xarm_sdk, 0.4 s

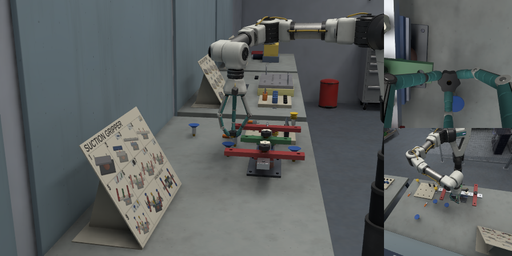R 574 -178 128, 2 1 -100, 64 -77 0, 26, tips 0 -17 197, 17 11 199, -17 11 199. Base. Camera 1135 1337 603, -25 -93 -27, -97 26 0
arm.set_servo_cartesian([573.7, -177.9, 128.1, 179.8, -1.2, 39.5])
arm.set_gripper_position(125)
arm.move_thumb(0.0, -17.3, 197.3)
arm.move_index(16.8, 11.0, 199.0)
arm.move_middle(-17.1, 11.0, 198.9)
base.move(0.0, 0.0, 0.0)

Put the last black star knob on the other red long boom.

arm.set_servo_cartesian([494.8, -225.7, 159.9, 179.3, -1.8, 79.4])
arm.set_gripper_position(305)
arm.move_thumb(0.0, 23.7, 178.3)
arm.move_index(-38.2, -22.0, 161.0)
arm.move_middle(38.9, -23.0, 160.9)
base.move(-0.1, 0.0, 0.0)
